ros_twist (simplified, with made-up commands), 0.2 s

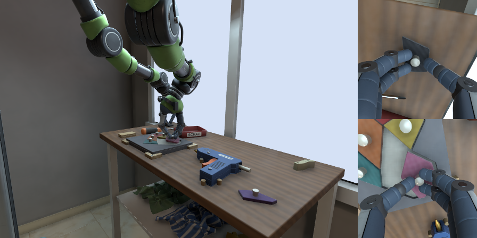R 436 81 45, 1 -1 -100, 97 -23 2, 4, tips 0 -11 146, 12 11 147, -12 9 146. L 630 374 26, -3 0 -100, 100 6 -3, 16, tips 0 17 145, 12 -16 146, -12 -16 146. Base. Camera -35 -546 261, 62 76 -19, 78 -63 1

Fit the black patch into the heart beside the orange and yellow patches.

right_twist: {linear: {x: 0.015, y: -0.007, z: -0.018}, angular: {x: 0.00, y: 0.00, z: 0.00}}
right_gripper: {position: 0.000}
right_thumb: {thumb_x: 0.000, thumb_y: 0.000, thumb_z: 0.000}
right_index: {index_x: 0.000, index_y: 0.000, index_z: 0.000}
right_middle: {middle_x: 0.000, middle_y: 0.000, middle_z: 0.000}
left_twist: {linear: {x: 0.000, y: 0.000, z: 0.000}, angular: {x: 0.00, y: 0.00, z: 0.00}}
left_gripper: {position: 0.016}
left_thumb: {thumb_x: 0.000, thumb_y: 0.000, thumb_z: 0.000}
left_index: {index_x: 0.000, index_y: 0.000, index_z: 0.000}
left_middle: {middle_x: 0.000, middle_y: 0.000, middle_z: 0.000}
cmd_vel: {linear: {x: 0.000, y: 0.000}, angular: {z: 0.00}}
